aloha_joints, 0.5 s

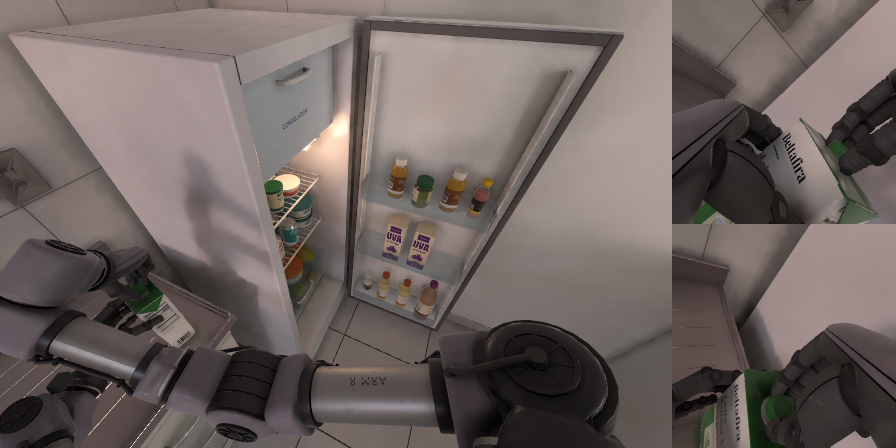R joints 62 -19 54 -41 -95 50, 701 -169 1038, -1 0 -100, 68 -73 -1, 18, tips 12 29 124, 22 62 125, 5 63 125, -12 43 56, -28 40 51. L joints 55 -17 37 71 -49 5, 705 -156 976, -16 -98 -12, -99 16 0, 83, tips 15 5 125, 25 -93 125, 5 -94 126, -15 -94 122, -37 -90 109. Torso joints 479. Base. Camera 194 -75 1517, 30 -65 -70, -91 -41 0
[0.960, -0.299, 0.646, 1.232, -0.854, 0.079, 0.87, 0.015, 0.005, 0.125, 0.025, -0.093, 0.125, 0.005, -0.094, 0.126, -0.015, -0.094, 0.122, -0.037, -0.090, 0.109, 1.078, -0.323, 0.941, -0.709, -1.664, 0.878, 0.19, 0.012, 0.029, 0.124, 0.022, 0.062, 0.125, 0.005, 0.063, 0.125, -0.012, 0.043, 0.056, -0.028, 0.040, 0.051, 0.479, 0.000, 0.000, 0.000]

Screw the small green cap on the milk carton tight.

[0.952, -0.300, 0.655, 1.224, -0.852, 0.088, 0.71, 0.016, -0.024, 0.127, 0.028, -0.076, 0.126, 0.004, -0.085, 0.126, -0.019, -0.091, 0.122, -0.038, -0.088, 0.109, 1.216, -0.327, 0.631, -0.768, -1.759, 1.317, 0.04, 0.023, 0.061, 0.111, 0.021, 0.045, 0.119, 0.005, 0.048, 0.118, -0.012, 0.043, 0.056, -0.028, 0.041, 0.051, 0.479, 0.000, 0.000, 0.000]
